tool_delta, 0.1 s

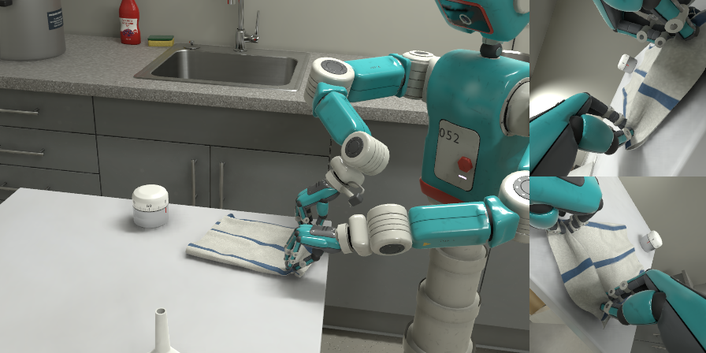R 96 510 858, -1 100 -5, -100 -1 10, 0, tips 11 21 83, 17 30 82, 3 32 84, -8 29 80, -18 30 72. L 61 511 762, -53 85 0, 80 50 -33, 0, tips 9 -20 81, 12 -30 82, 5 -29 83, -9 -28 80, -17 -30 72. Camera 1452, 2 43 90, 100 -4 0

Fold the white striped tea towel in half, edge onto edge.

R500494466498503497499t500520492i496494497m500494497r500500500l500500500 L498491465502501499500t502487496i501505497m498505497r500500500l499499500
